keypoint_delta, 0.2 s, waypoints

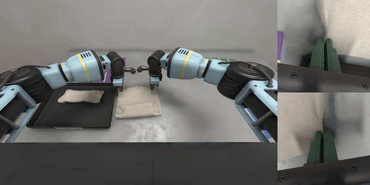R 87 498 389, 0 100 -3, 2 3 100, 3. L -112 498 376, 0 100 -4, 2 -4 -100, 2. Base. Head 0 55. Camera 1311, 0 82 57, 100 0 0

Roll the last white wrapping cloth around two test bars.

R501504499500500505500500496 L499504500500500494500500503 B500500500 E500500
